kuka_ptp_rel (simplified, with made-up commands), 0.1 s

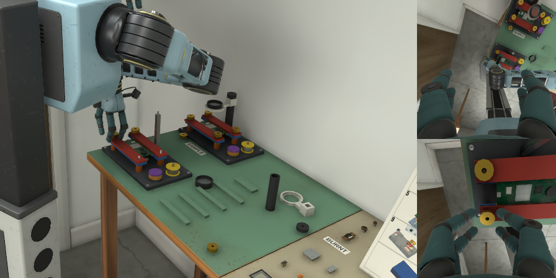R joints 62 6 -96 95 -119 84 28, 328 67 68, 0 0 -100, -43 -90 -1, 32, tips 19 -25 131, 19 24 131, -19 24 131, -19 -24 131. L joints 128 36 -97 104 -57 97 -22, 397 108 438, 0 0 -100, 0 -100 0, 112, tips 19 66 131, 19 -66 131, -19 -66 131, -19 66 131. Torso joints 756. Base. Camera -737 -825 759, 79 42 -45, 50 -86 8

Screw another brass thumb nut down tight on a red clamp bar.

R: PTP_REL {A1 1.36, A2 0.18, A3 -1.15, A4 0.38, A5 1.12, A6 -1.02, A7 -11.65}
R: GRIP(32.8)
